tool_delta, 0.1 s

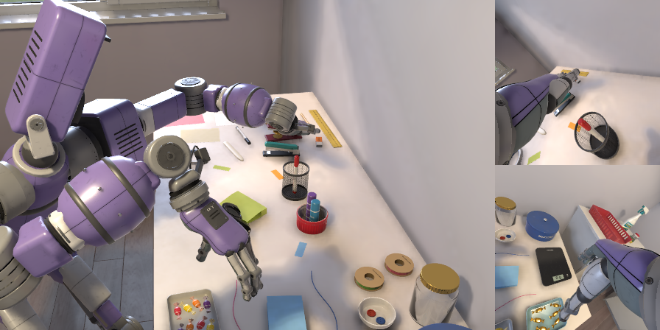R -33 600 611, 0 100 0, 81 0 -58, 96, tips 15 -12 123, 21 106 124, 4 106 125, -13 107 122. L 155 762 1273, 8 99 9, -35 11 -93, 30, tips 56 -104 75, 27 -143 97, 4 -153 102, -18 -145 98. Camera 913, 0 54 84, 100 0 0

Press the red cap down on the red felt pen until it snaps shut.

R500500500 L505487528515498500499t500500500i500500500m500500500r500500500
